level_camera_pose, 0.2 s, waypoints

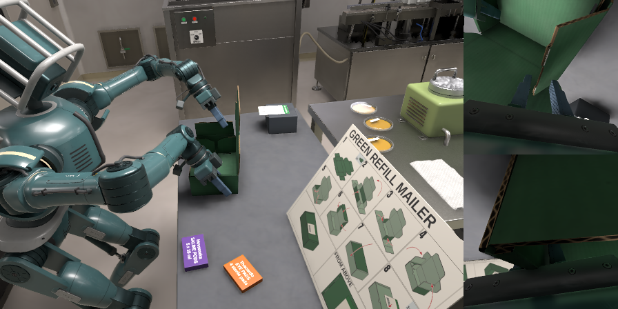R -49 627 766, 56 82 -9, -3 13 99, 22. L -54 517 978, 54 78 -32, -1 38 92, 33. Base. Camera 648, -3 55 84, 100 5 0
R488657442556582491497513599022 L487629494554578468499538592033 B500500500

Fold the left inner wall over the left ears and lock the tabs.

R488662440560580490497514599022 L487632490553578468499538592032
